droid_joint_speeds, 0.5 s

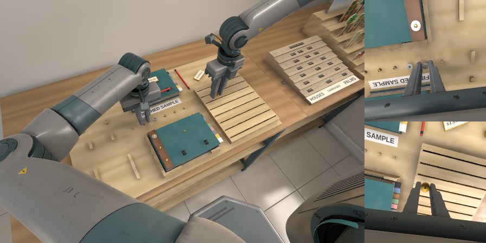R joints 98 21 -122 105 -90 60 -104, 561 -83 99, 0 0 -100, 8 -100 0, 23. L joints 68 38 -84 98 71 -84 59, 603 208 46, 1 0 -100, 1 100 0, 17. Torso joints 790. Base. Camera 190 310 695, 45 -30 -84, -47 -88 6

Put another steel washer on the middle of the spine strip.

[0.00, 0.00, 0.00, 0.00, 0.00, 0.00, 0.00, 1.00, -0.03, 0.20, 0.02, 0.69, -0.01, -0.15, 0.46, 1.00, 0.000, 0.000, 0.000, 0.000]
